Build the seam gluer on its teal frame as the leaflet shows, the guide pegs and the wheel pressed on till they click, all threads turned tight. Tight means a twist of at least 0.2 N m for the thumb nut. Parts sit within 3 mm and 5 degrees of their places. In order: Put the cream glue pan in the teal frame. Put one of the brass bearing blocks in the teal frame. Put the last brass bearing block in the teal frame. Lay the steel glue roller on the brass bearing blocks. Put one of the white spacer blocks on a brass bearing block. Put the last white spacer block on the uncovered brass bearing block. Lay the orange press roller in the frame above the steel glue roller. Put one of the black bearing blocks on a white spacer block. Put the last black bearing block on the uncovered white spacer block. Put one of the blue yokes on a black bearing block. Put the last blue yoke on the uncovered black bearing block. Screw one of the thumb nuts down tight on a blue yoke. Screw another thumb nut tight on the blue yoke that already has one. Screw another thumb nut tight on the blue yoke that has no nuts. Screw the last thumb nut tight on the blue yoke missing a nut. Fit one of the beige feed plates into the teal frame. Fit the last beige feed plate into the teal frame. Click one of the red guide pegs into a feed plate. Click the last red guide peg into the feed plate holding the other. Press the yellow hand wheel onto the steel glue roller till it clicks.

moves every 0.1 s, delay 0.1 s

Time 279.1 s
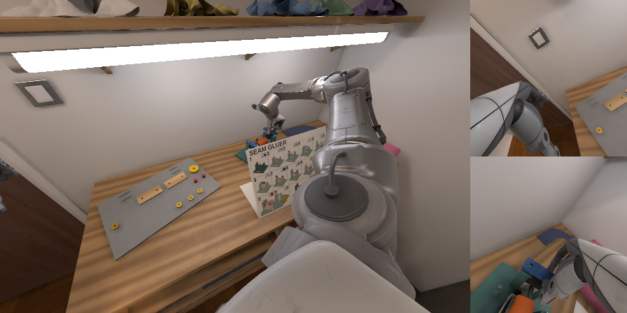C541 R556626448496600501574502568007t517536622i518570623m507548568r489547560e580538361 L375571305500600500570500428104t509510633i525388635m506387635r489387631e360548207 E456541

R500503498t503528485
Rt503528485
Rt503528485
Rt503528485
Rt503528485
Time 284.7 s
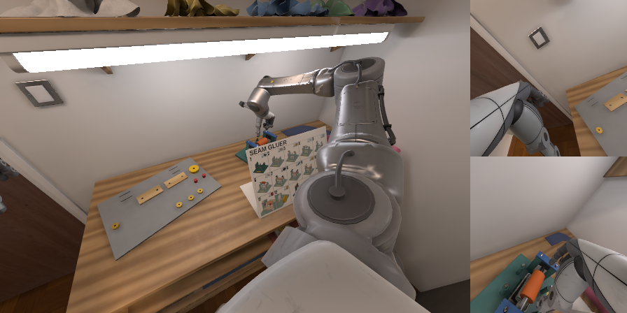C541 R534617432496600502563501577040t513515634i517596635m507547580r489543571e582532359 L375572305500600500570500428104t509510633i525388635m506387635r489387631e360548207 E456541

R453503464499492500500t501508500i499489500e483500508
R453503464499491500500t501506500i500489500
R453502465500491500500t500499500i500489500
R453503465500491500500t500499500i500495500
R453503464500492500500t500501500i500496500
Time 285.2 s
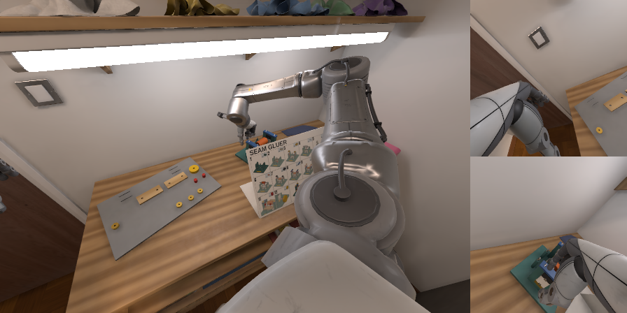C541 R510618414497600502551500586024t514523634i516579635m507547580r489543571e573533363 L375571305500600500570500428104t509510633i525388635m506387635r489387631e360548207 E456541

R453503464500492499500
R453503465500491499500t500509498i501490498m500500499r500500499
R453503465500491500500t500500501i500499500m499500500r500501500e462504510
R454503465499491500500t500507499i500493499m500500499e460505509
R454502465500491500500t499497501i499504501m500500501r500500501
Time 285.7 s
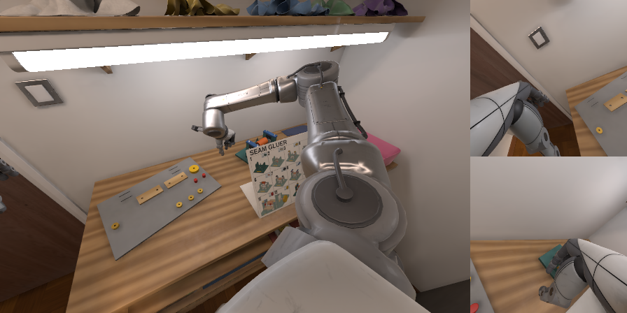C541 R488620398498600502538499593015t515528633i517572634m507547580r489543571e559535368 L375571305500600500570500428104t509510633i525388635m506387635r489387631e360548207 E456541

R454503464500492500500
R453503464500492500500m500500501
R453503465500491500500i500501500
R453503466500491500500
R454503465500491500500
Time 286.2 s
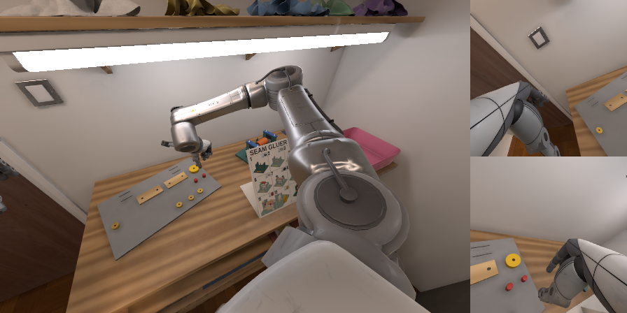C541 R464622380498600502523499597020t514525634i516576635m507547581r489543572e538539370 L375571305500600500570500428104t509510633i525388635m506387635r489387631e360548207 E456541

R454503465500491500500
R454503465500492500500
R454503465500492500500
R454503465501491500500
R454503465501491500500
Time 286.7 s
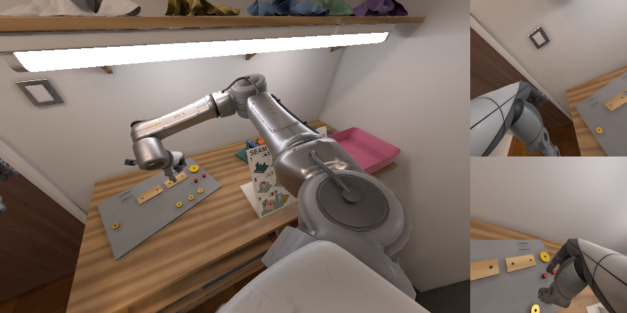C541 R437625361499600501506499600020t514525634i516576635m507547581r489543572e508545366 L375571305500600500570500428104t509510633i525388635m506387635r489387631e361548207 E456541

R454503465500491500500
R454503466500491500500
R455503466500491501500
R455503466500491501500
R455504466501492501500
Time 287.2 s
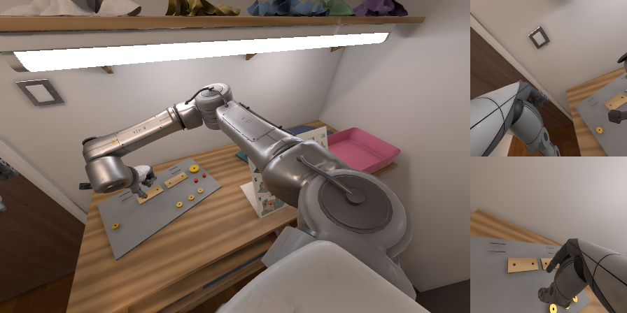C541 R413627343500600502490498600020t514525634i516576635m507547581r489543572e485548354 L376571305500600500570500428104t509510633i525388635m506387635r489387631e361548207 E456541

R456509466501492500500
R459516468500492500500
R468528476500493501500
R478537484500495502500
R490534492
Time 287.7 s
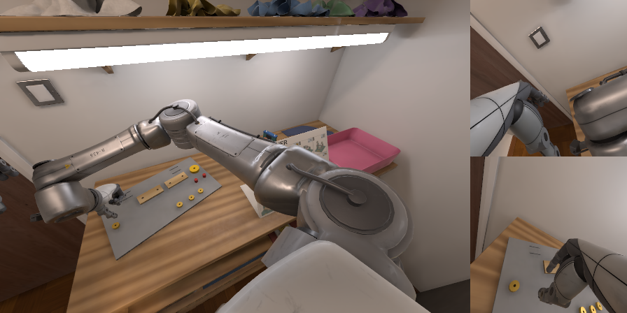C541 R393634329501600502478498598020t514525634i516576635m507547581r489543572e471554342 L376572305500600500570500429104t509510633i525388635m506387635r489387631e361548208 E456541

R498525498500499501500
R501513500
hold
hold
hold
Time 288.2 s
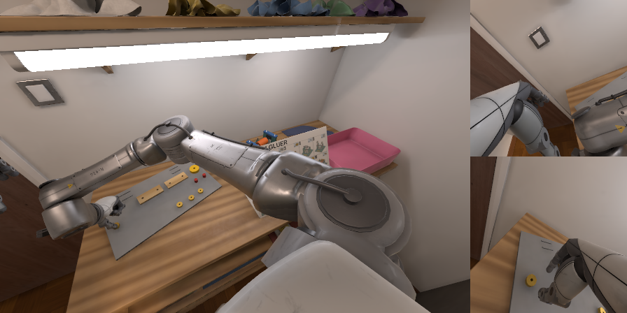C541 R390645326500600502476498597020t514525634i516576635m507547581r489543572e467561337 L376571305500600500570500428104t509510633i525388635m506387635r489387631e361548208 E456541

R502499501
hold
hold
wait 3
R503499501
R503499502
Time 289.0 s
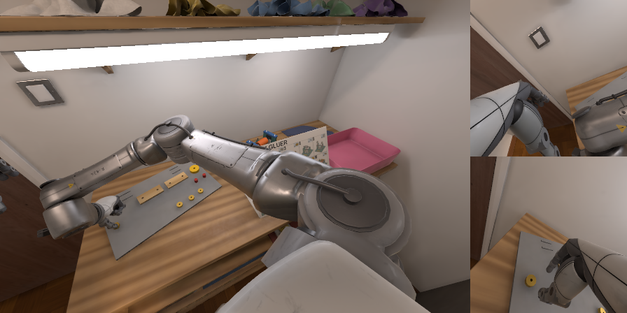C541 R390646326500600502476498597020t514525634i516576635m507547581r489543572e468561338 L376571305500600500570500428104t509510633i525388635m506387635r489387631e361548208 E456541

hold
hold
hold
R495504498
R489510497
R488516496
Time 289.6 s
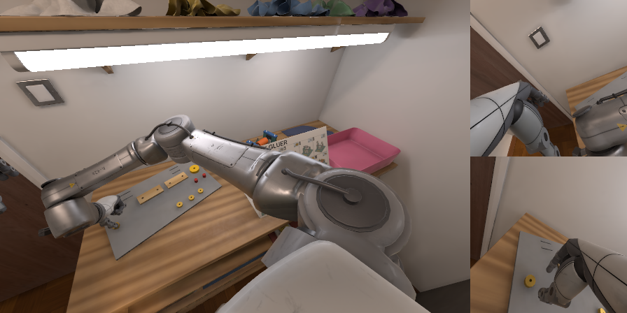C541 R388647326500600502476498597020t514525634i516576635m507547581r489543572e466563336 L376571305500600500570500428104t509510633i525388635m506387635r489387631e361548207 E456541

R491519497
R496518498500501501500
R500514500
R502507500
hold
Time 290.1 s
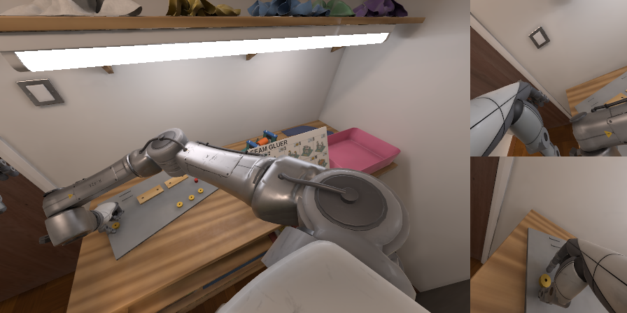C541 R385655325499600502477498597020t514525634i516576635m507547581r489543572e464568331 L376572305500600500570500428104t509510633i525388635m506387635r489387631e361548208 E456541

hold
hold
Rt501504500i500497500
Rt501506500i500496500
Ri500496500
Rt501506500i500496500
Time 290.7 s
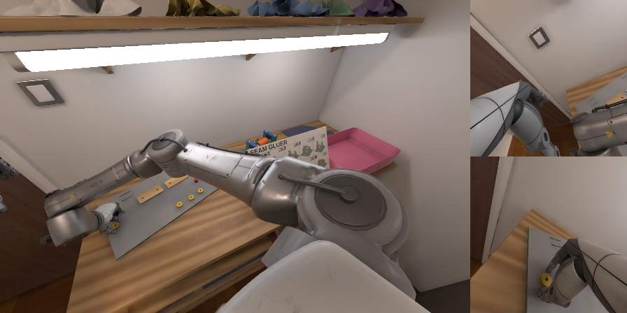C541 R385655325499600502477498597018t515526635i517574635m507547580r489543572e464568332 L376571305500600500570500428104t509510633i525388635m506387635r489387631e361548208 E456541

Rt501507499i500496500
Ri500496500
Rt501507499i500495500
Ri500495500
R501501501501500500500i500497499m500500499r500500499
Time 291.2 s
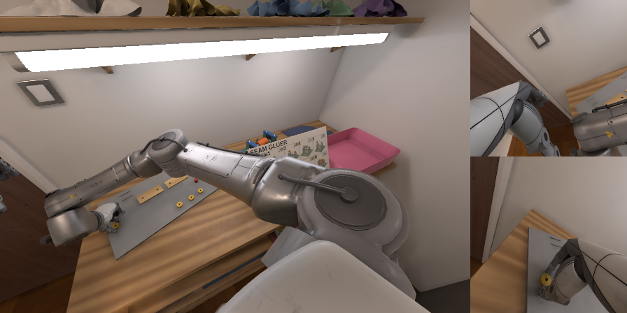C541 R385655325499600502477498597012t515529635i517568636m507547580r489543572e464568332 L376571305500600500570500428104t509510633i525388635m506387635r489387631e361548208 E456541

Rt501511497i501492497m500500497r500500497
Rt502517495i502488495m500500496
Rt502517495r500500497
Rt502517496i502489497m500500497r500500497
Rt502516496m500500497r500500497
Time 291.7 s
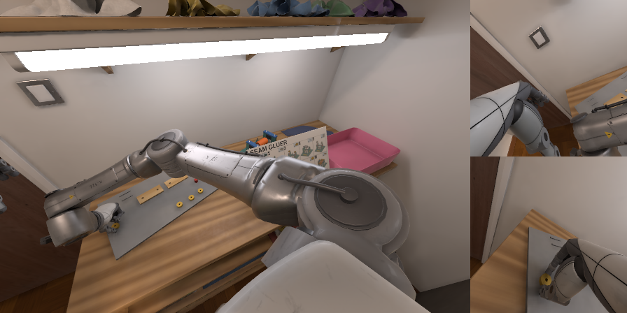C541 R385655325499600502477498597010t515530634i517566634m507547577r489543568e464568331 L376571305500600500570500428104t509510633i525388635m506387635r489387631e361548208 E456541

Rt502516496m500500497r500500497
Rt501516496m500500497r500501497
Rt501516496i501488496m500500497r500501497
Rt501516496m500500497r500501497
Rt502516496m500500497r500501497
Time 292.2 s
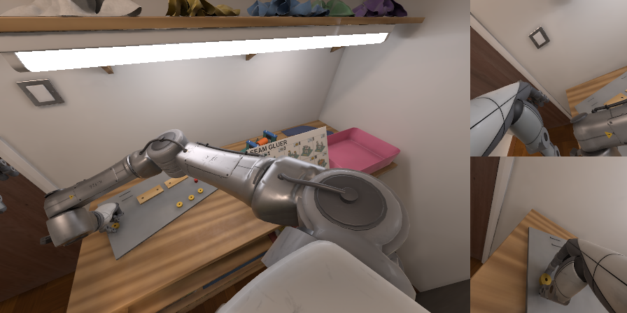C541 R385655325499600502477498597010t515530634i517566635m507547572r489544563e464568331 L376571305500600500570500428104t509510633i525388635m506387635r489387631e361548208 E456541

R502496501t501516496m500500497
R502488501t501516496m500501497r500501499
R503474502t501516496r500502499
R506458503t501515496i502487496
R513450508t501515496e513473521
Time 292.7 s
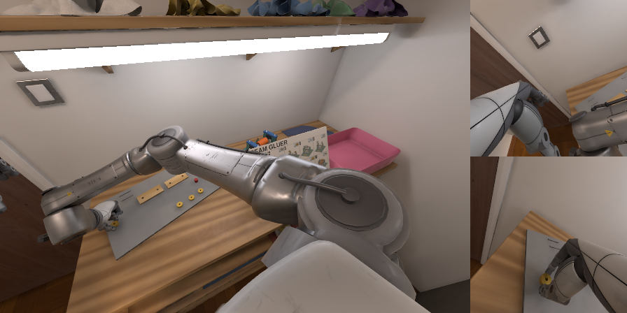C541 R386649326499600503477497597010t515531634i517567635m507548568r489547560e466562335 L376572305500600500570500428104t509510633i525388635m506387635r489387631e361548207 E456541

R521451515t501515496
R531459522t501515496
R538468529t501515496
R544478533t501515496
R547486534t501515496
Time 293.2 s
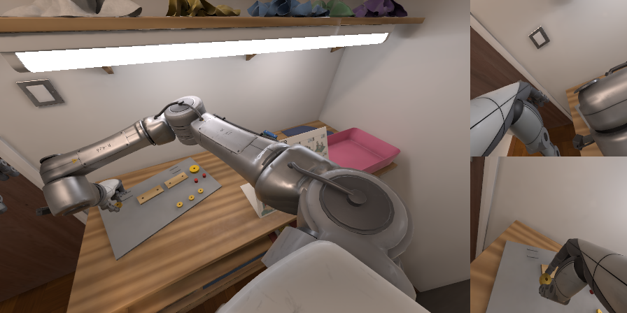C541 R399628336498600503477497597010t515531634i517567635m507548568r489547560e481548351 L376572305500600500570500428104t509510633i525388635m506387635r489387631e361548207 E456541

R548491535t501515496
R548493536t501515496
R548494536500501499500t501515496
R548494535t500515496
R547493535t500515496
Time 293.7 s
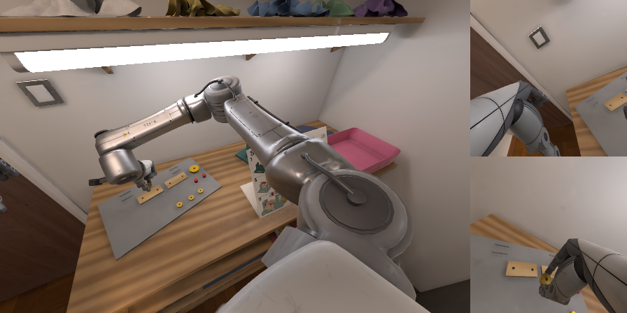C541 R423624355499600503477497597010t515531634i517567635m507548568r489547560e505542365 L376572305500600500570500428104t509510633i525388635m506387635r489387631e361548207 E456541

R547493535t500515496
R547493535t500515496
R547493534t500515496
R546492534t500515496
R546492535t500515496
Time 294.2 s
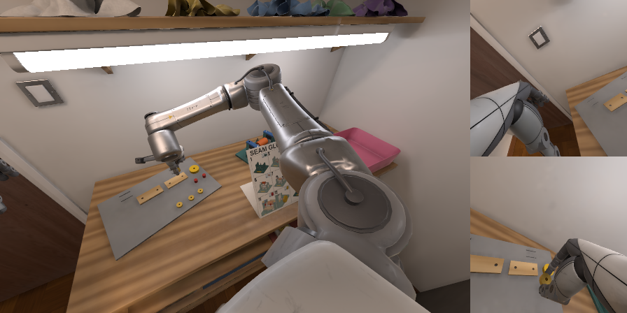C541 R447621373499600503477497597010t515531634i517567635m507548568r489547560e533536370 L375572305500600500570500428104t509510633i525388635m506387635r489387631e360548207 E456541

R546493534499501499500t500515496
R546493534t500515496
R546492534500501500500t500515496
R547492534t500515496
R547493534t500515496
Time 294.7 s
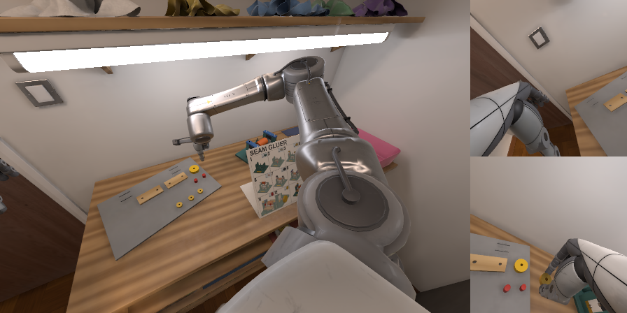C541 R470617391500600502478498598010t515531634i517567635m507548568r489547560e560532367 L375572305500600500570500428104t509510633i525388635m506387635r489387631e360548207 E456541

R546493534t500515496
R545493534t500515496
R545492534t500515496
R545492534t500515496
R546492534501501500500t500515496
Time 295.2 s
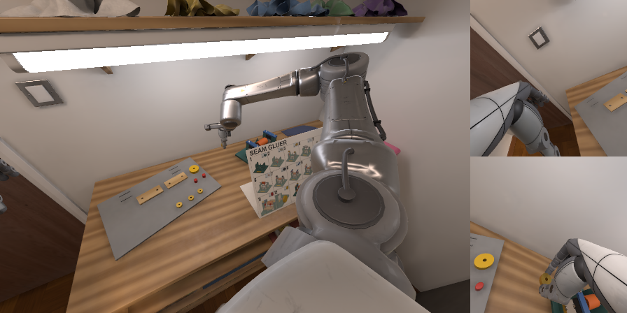C541 R494614410500600502478498598010t515531634i517567635m507548568r489547560e579529360 L375572305500600500570500428104t509510633i525388635m506387635r489387631e360548207 E456541

R546492534t500515496
R546493533t500515496
R542500531t500515496
R536514526t500515496
R525523517t500515496
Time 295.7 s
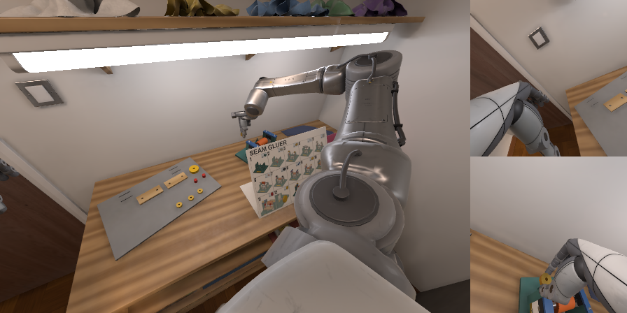C541 R517613428500600502479498598010t515531634i517567635m507548568r489547560e588529355 L375572305500600500570500428104t509510633i525388635m506387635r489387631e360548207 E456541

R512523508t500515496e492506506
R502516501t499515496
R499506498t499515496
Rt499515496
Rt499515496
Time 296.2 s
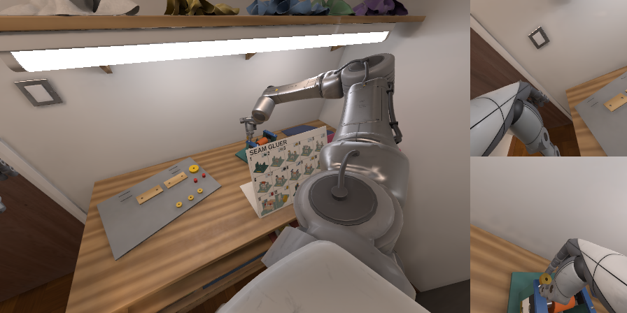C541 R522622431500600502479498598010t515531634i517567635m507548568r489547560e587530356 L375571305500600500570500428104t509510633i525388635m506387635r489387631e360548207 E456541

Rt499515496
Rt499515496
Rt499515496
Rt499515496
Rt499515496
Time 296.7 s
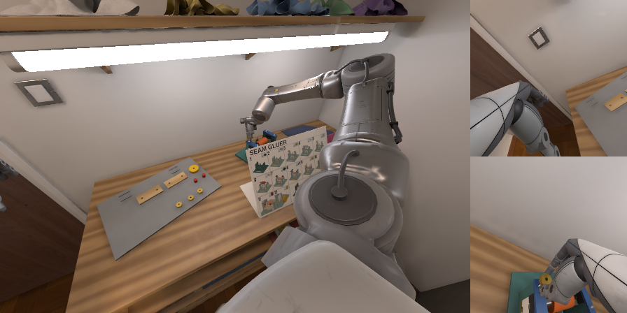C541 R522622431500600503479497598010t515531634i517567635m507548568r489547560e587530356 L375571305500600500570500428104t509510633i525388635m506387635r489387631e360548207 E456541

Rt499515496
Rt499515496
R499498497t499515496
R498498497t499515496
Rt499515496
Rt499515496
Rt499515496
Rt499515496
R501500497499500501500t499515496
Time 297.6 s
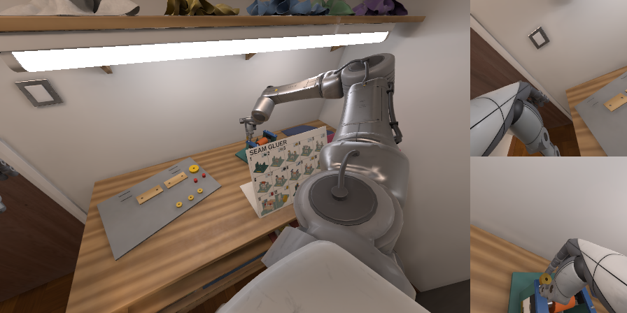C541 R521622431500600503479497598010t515531634i517567635m507548568r489547560e587530356 L375571305500600500570500428104t509510633i525388635m506387635r489387631e360548207 E456541

R503502496499500502500t499515496
R503503496t499515496
R502503497t499515496
R500503498499500500500t499515496
R500503499t499515496
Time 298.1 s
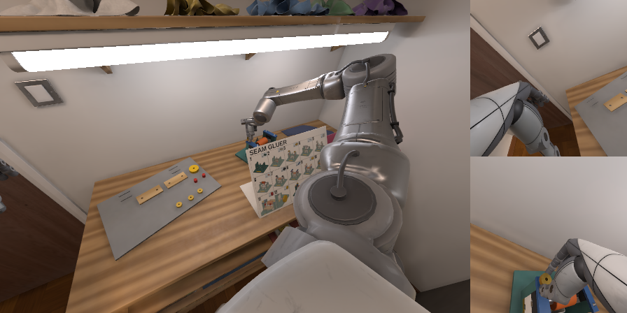C541 R522623430498600501479498598010t515531634i517567635m507548568r489547560e587531356 L375571305500600500570500428104t509510633i525388635m506387635r489387631e360548207 E456541

R501502499500506500500t499515496
R502500499501514500500t498514496
R501500499500519500500t498514496i502486495
R499500498500520499500t498514496
R499500497500520499500t498514496
